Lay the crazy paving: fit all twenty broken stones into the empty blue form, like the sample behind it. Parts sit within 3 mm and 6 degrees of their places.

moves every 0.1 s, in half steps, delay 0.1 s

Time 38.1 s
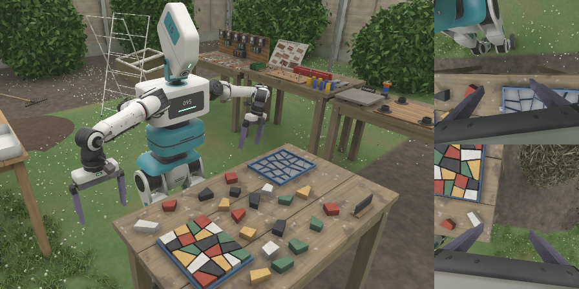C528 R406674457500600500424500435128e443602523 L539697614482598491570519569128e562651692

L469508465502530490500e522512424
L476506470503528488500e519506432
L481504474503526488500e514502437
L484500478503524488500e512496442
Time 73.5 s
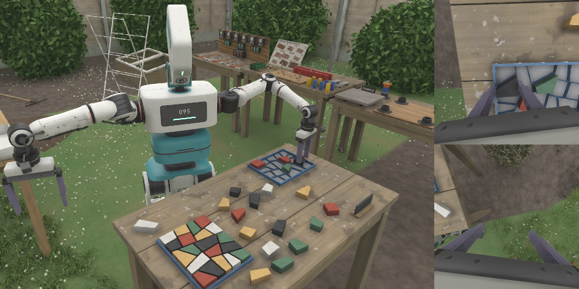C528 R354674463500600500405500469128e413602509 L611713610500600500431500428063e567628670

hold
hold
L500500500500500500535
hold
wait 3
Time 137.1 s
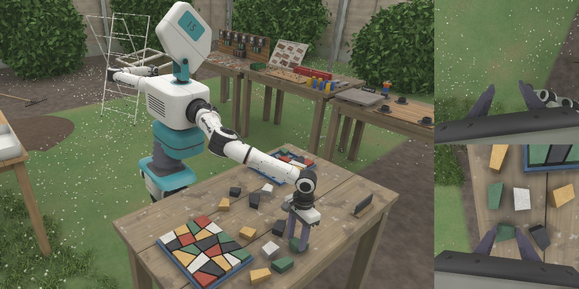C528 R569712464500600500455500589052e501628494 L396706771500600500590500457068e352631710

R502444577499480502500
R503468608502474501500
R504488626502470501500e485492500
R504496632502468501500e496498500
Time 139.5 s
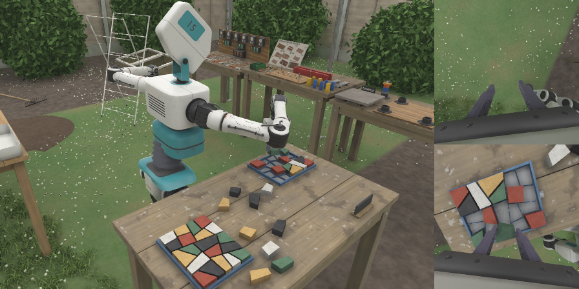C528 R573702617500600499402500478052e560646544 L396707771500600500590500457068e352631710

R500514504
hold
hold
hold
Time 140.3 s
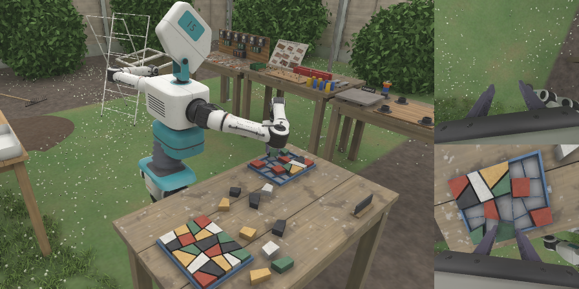C528 R573707621500600500403500475052e560648547 L396707771500600500590500457068e352631710

R500534500
R501520498
R500508500
hold
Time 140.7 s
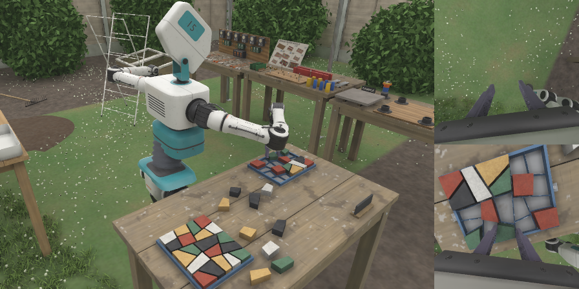C528 R573714620500600500403500475052e560650547 L396706771500600500590500457068e352631710

hold
R500500500500500500510
hold
hold
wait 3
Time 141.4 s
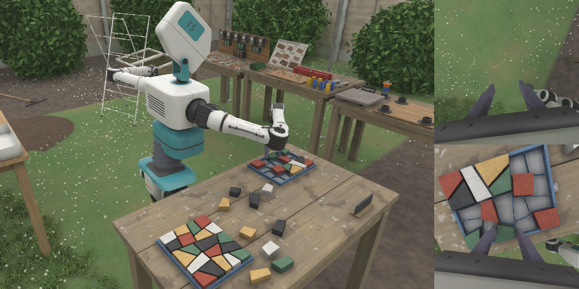C528 R573714620500600500403500475062e560650547 L396707771500600500590500457068e352631710

R498496499
R498480495500502500500
R496464483500504500500
R489464450500512500500
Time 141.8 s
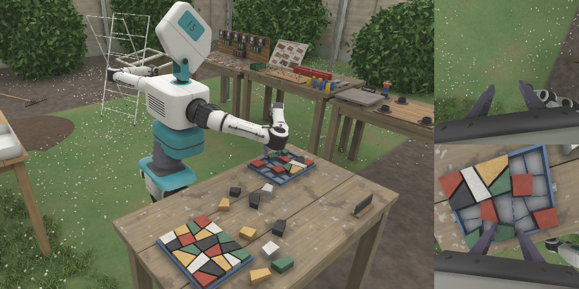C528 R573712620500600500403500476062e560650546 L396707771500600500590500457068e352631710

R480474415500522500500
R476488394500528500500
R474496384499530502500
R473500381499532502500
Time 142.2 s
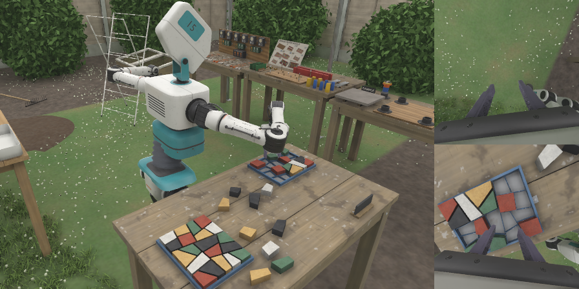C528 R569707604501600500401501490062e553645530 L396706771500600500590500457068e352631710

R471500381499532502500
R472500379499532502500
R472500379499532502500
R474502384500530500500e391448435
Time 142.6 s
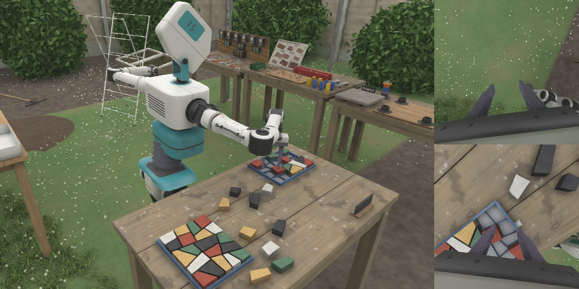C528 R563707578500600500401500514062e535635508 L396707771500600500590500457068e352631710

R474504393500528500500
R480508415499522502500
R487514440497516501500
R494518469
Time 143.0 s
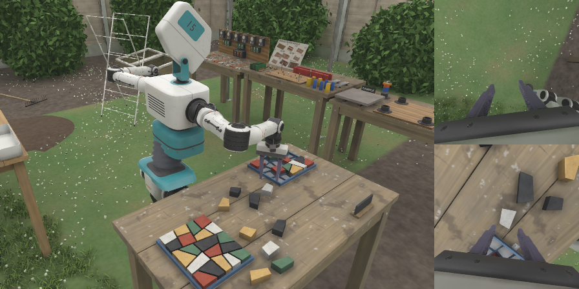C528 R558707556500600501406500534062e513625497 L396706771500600500590500457068e352631710

R498516488
R499510497
hold
hold
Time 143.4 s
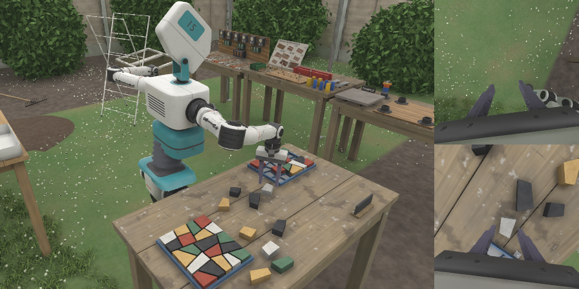C528 R557711551500600500407500537062e510623496 L396707771500600500591500457068e352631710

R502500501
R502502501
R502512501
R499522502
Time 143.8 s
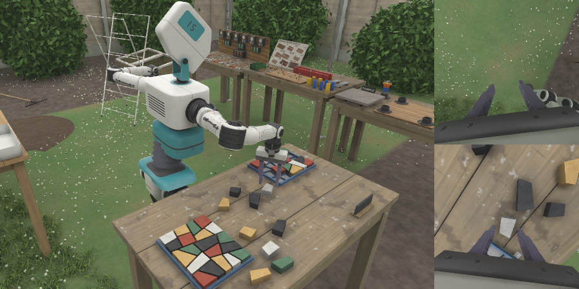C528 R557711551500600500407500537062e510623497 L396707771500600500590500457068e352631710

R499522502
R500518500
R500510500
hold
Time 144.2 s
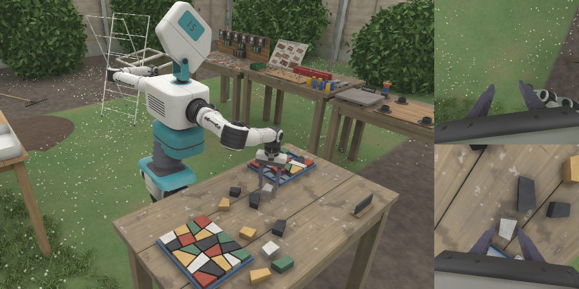C528 R557716552500600500407500537062e512623497 L396707771500600500590500457068e352631710

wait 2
R500500500500500500460
R500500500500500500460
R500500500500500500460
hold
R500500500500500500460
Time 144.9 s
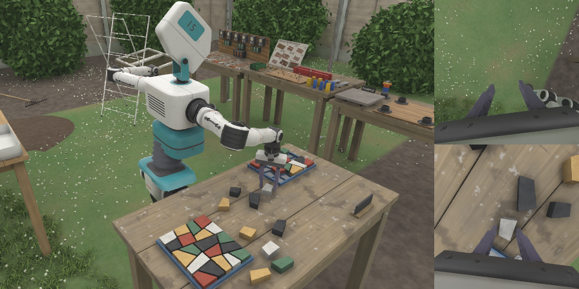C528 R557716552500600500407500537043e512623497 L396707771500600500590500457068e352631710

R500500500500500500490
R500488500500500500490
R500468500500500500490
R502450512500502500500
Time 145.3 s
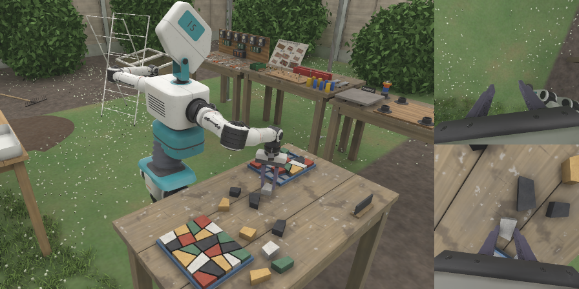C528 R557714552500600500407500537040e512623497 L396706771500600500590500457068e352631710

R503438534500506500500
R505444563500510500500
R508464593500514500500
R510484613500518500500
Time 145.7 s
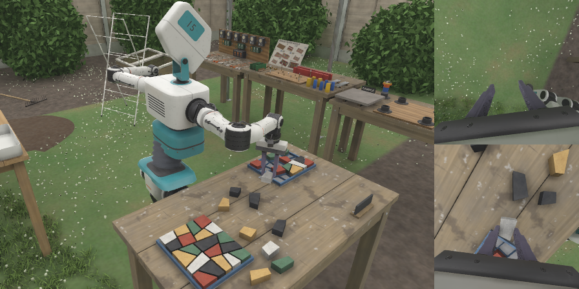C528 R558702561500600500409500542040e515625498 L396706771500600500590500457068e352631710

R511494620500518500500
R511498620502518501500
R508500621502520501500
R509502620501520498500e587544601
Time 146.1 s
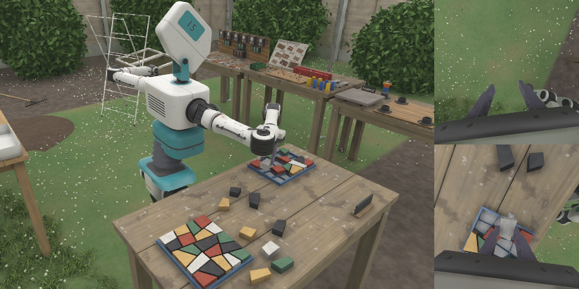C528 R560701587500600500416500554040e539637512 L396706771500600500590500457068e352631710

R509502615501518498500
R507504599500514500500
R505510574502510501500
R502514545503508499500
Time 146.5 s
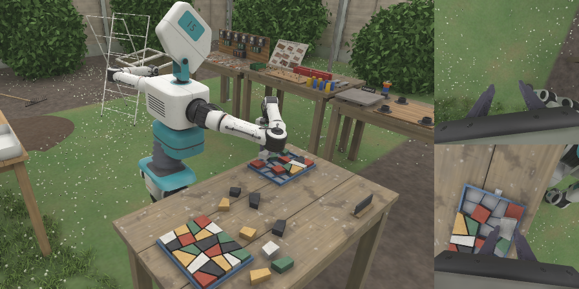C528 R562702610499600499423500564040e556646535 L396707771500600500590500457068e352631710

R501516518
R500514504
hold
hold
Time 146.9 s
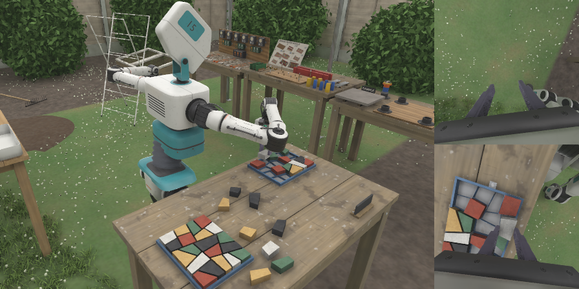C528 R562705614500600500425500566040e558648540 L396706771500600500590500457068e352631710

hold
R500504500
R503514499500502500500
R503532499
R500542500
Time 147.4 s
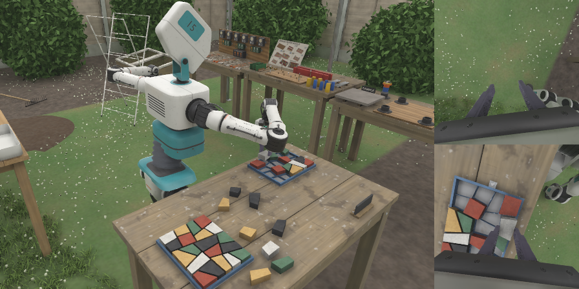C528 R563707614500600500425500566040e557648540 L396707771500600500590500457068e352631710

R498534499
R500518500
R500508500
hold
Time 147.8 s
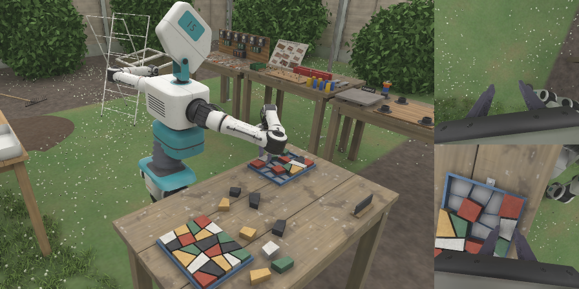C528 R563714614500600500425500567040e557651539 L396706771500600500590500457068e352631710

hold
R500500500500500500540
R500500500500500500540
R500500500500500500540
R500500500500500500540
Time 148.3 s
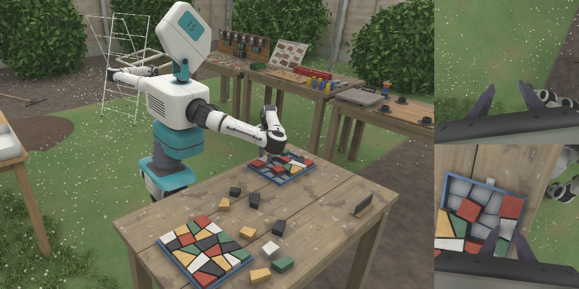C528 R563714614500600500425500567040e557651539 L396707771500600500590500457068e352631710

hold
hold
hold
hold
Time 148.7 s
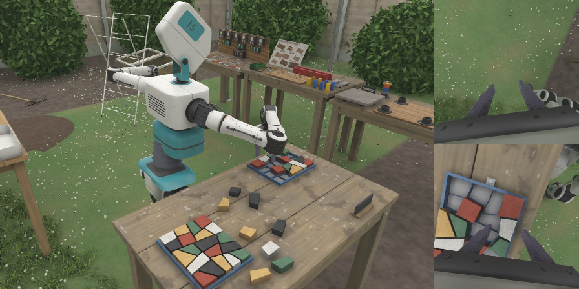C528 R563714614500600500425500567086e557651539 L396707771500600500590500457068e352631710

R500496500
R501480494500502500500
R502462481500508500500
R504464445500520500500
R506476407500534500500
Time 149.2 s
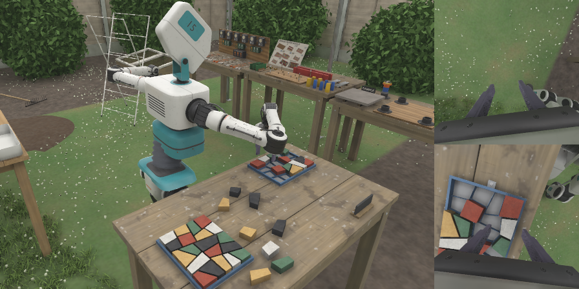C528 R563710612500600500427500569086e556649538 L396707771500600500590500457068e352631710

R505488382500542500500
R502496374499546502500
R500498374499548502500
R499500371499548502500
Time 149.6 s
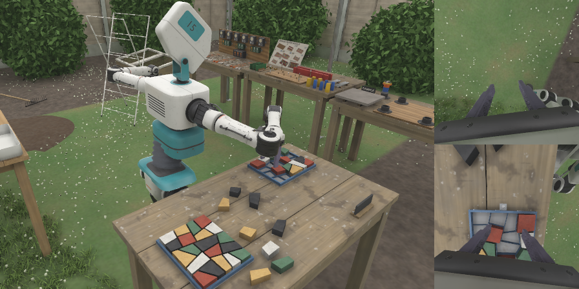C528 R564707589500600500450500587086e543640516 L396706771500600500590500457068e352631710

R497500370500546500500
R495500371498546499500e396446444
R492500372497548501500
R492500372499548502500
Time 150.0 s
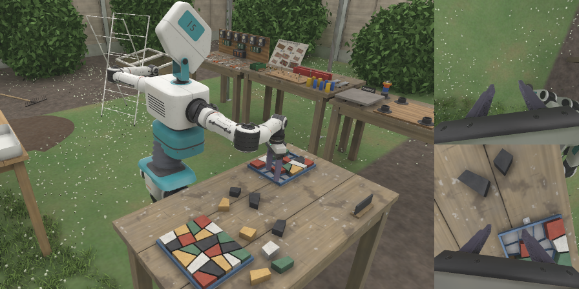C528 R563706561500600500484500599086e521627500 L396706771500600500590500457068e352631710

R488500371500546500500
R485500374498546499500
R482500375497548501500e423476493
R482500375497548501500e432484497
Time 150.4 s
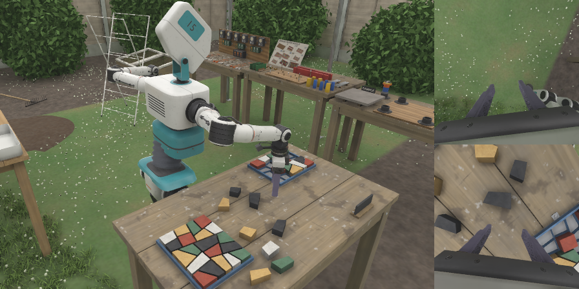C528 R561707533500600501520499598086e500617495 L396707771500600500590500457068e352631710

R479500373500546500500e439488500
R476498374498546499500e447490501
R475500376498546499500e458494501
R473500377497548501500e469498502
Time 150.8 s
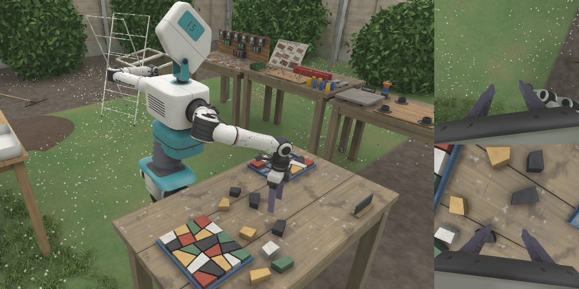C528 R556706506500600501553499585086e486615495 L396706771500600500590500457068e352631710

R469500375497548501500e478502501
R468500377500546500500e485506500
R466500376500546500500e490512498
R464500377497546501500e499512497
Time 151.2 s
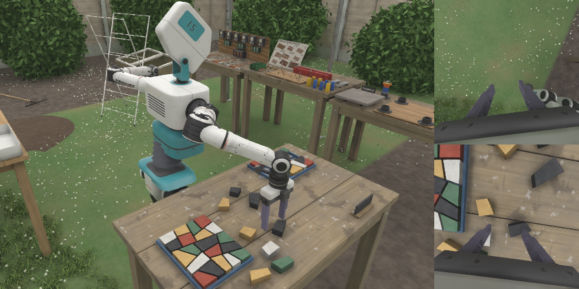C528 R550707479500600501579499561086e480615495 L396707771500600500590500457068e352631710

R461500379497546501500e506516496
R458500380498548499500e516520494
R459502384498546499500e526528491
R460504391497542501500e536534492
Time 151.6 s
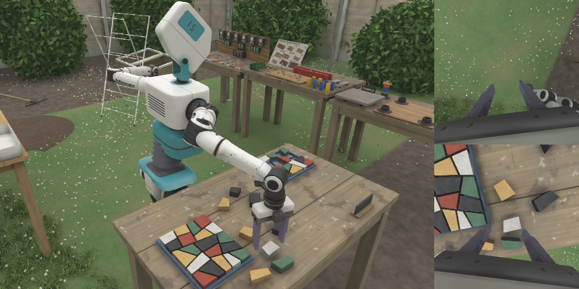C528 R541707452500600501596499529086e482620494 L396707771500600500590500457068e352631710

R468508412497534501500
R477514438497524501500
R488518468497512501500
R496518489
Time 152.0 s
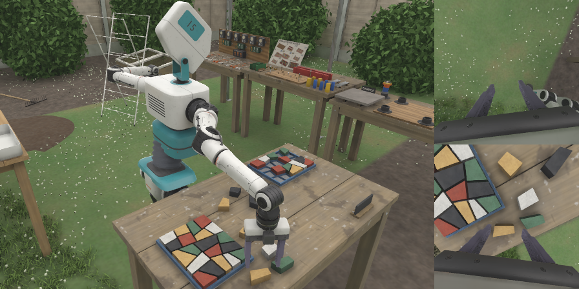C528 R534708435500600501600500505086e490627492 L396706771500600500590500457068e352631710

R501510498
hold
hold
R500500500
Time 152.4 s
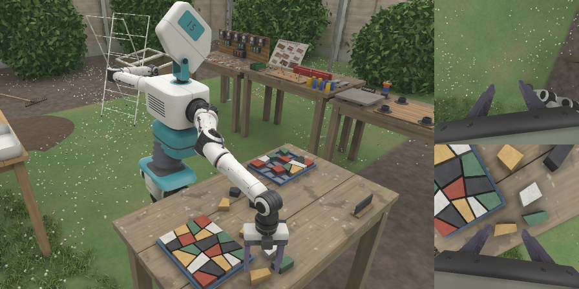C528 R533711432500600500600500502086e491629492 L396707771500600500590500457068e352631710

R500502500
R500512496
R501520494
R502522496
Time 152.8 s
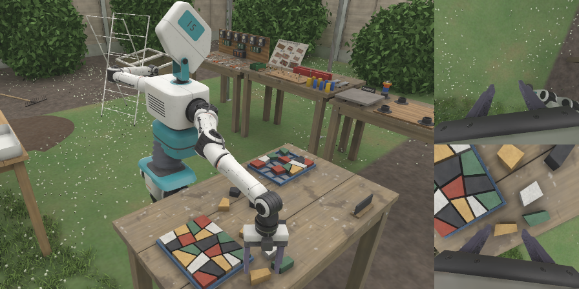C528 R533712432500600500600500502086e491629492 L396707771500600500590500457068e352631710

R503518499
R500510500
R500504500
hold
